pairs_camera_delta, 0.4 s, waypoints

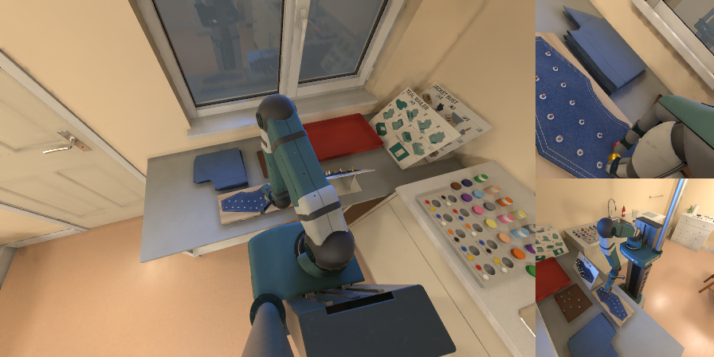R -3 104 937, 0 50 86, -41 -79 46, 1, tips 15 34 125, 16 58 127, 6 43 67. Base. Camera 933, 0 -51 -86

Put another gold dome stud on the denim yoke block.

position x=-1 y=+1 z=+0 rotation rx=-0.1 ry=+0.0 rz=+0.1 grip=-1 thumb thumb_x=+2 thumb_y=+8 thumb_z=-2 index index_x=+1 index_y=-9 index_z=-3 middle middle_x=+0 middle_y=+0 middle_z=+0 | base forward=+0 left=+0 turn_left=+0.0
